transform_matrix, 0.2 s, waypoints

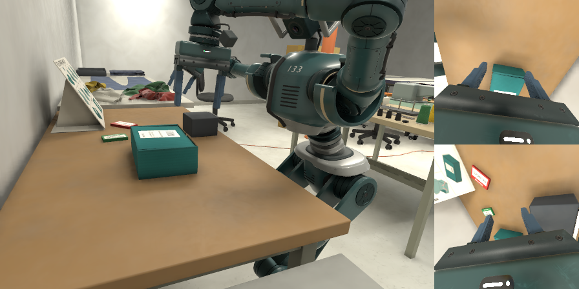R 383 -353 176, 49 1 -87, -87 -1 -49, 60. L 457 193 213, 9 1 -100, 100 2 9, 80. Base. Camera 632 788 319, -34 -89 -31, -94 34 4
right matrix: 0.012 -0.870 0.492 0.383 -1.000 -0.008 0.011 -0.353 -0.005 -0.492 -0.870 0.176; gripper: 0.060
left matrix: -0.019 0.995 0.093 0.457 1.000 0.018 0.010 0.193 0.008 0.093 -0.996 0.213; gripper: 0.080
base: 0.000 0.000 0.000

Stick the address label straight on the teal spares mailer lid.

done
